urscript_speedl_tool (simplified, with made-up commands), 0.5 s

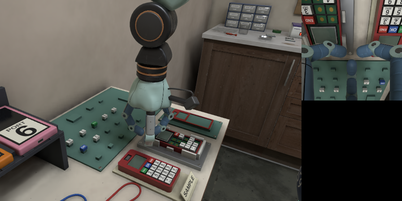R 12 312 415, 0 100 0, -83 0 -55, 19, tips 0 -18 133, 15 9 133, -15 9 133. Base. Camera 345, 3 46 89, 100 -6 0

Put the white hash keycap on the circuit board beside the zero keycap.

speedl(in_tool([-0.126, 0.148, 0.007, 0.00, 0.00, 0.00]), a=5)
rq_move(221)
set_thumb([0.000, 0.000, 0.000])
set_index([0.000, 0.000, 0.000])
set_middle([0.000, 0.000, 0.000])
set_base([0.000, 0.000, 0.000])
